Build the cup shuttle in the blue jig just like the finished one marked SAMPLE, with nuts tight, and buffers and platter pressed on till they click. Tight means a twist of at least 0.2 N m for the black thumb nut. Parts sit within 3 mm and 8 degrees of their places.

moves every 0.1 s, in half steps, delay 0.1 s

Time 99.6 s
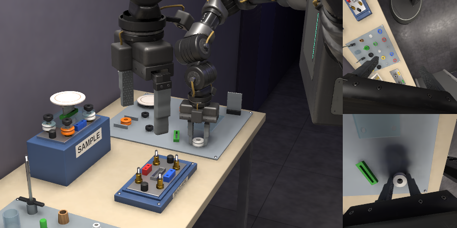C524 R524677603500600500597500475034e544575651 L491582438500600500548500413110e530501391

R471434456
R454442431
R442462414
R435478404e417488412
R435482404e423490407
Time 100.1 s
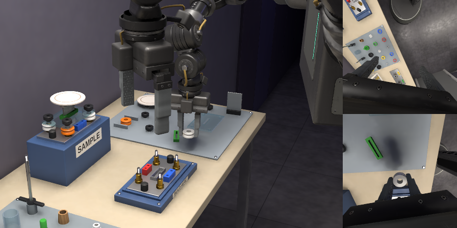C524 R513664586500600500597500475034e528568638 L491582438500600500549500413110e530501391

R437482403e431492406
R437482403e440494404
R438484405e446492404
R435484404
R435484404
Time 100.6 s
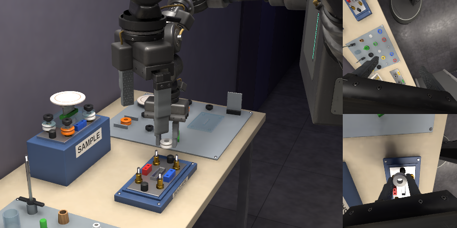C524 R499660564501600500597499475034e516567619 L491582439500600500548500413110e530501391

R435486404
R440490411
R449498420
R465508446
R481516471
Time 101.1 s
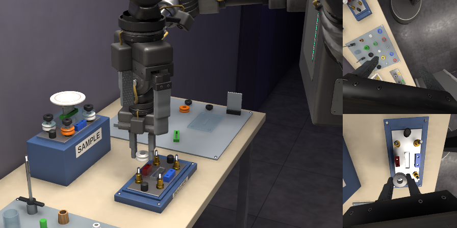C524 R483659541501600500597499475034e508566591 L491582438500600500549500413110e530501391

R492516493
R498512501
R501508502
hold
hold
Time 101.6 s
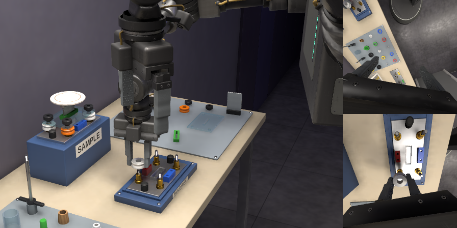C524 R482662540500600500597500475034e508568589 L491582439500600500548500413110e530501391

R500500500
hold
hold
hold
hold
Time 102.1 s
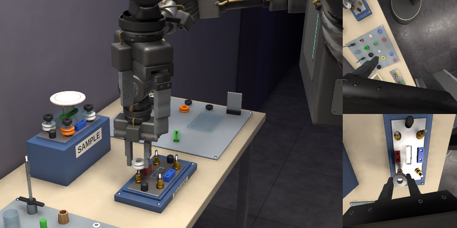C524 R482662540500600500597500475034e508568589 L491582438500600500549500413110e530501391

R500502500
R500506500
R501510502
R501510502
R501512502
R502512499
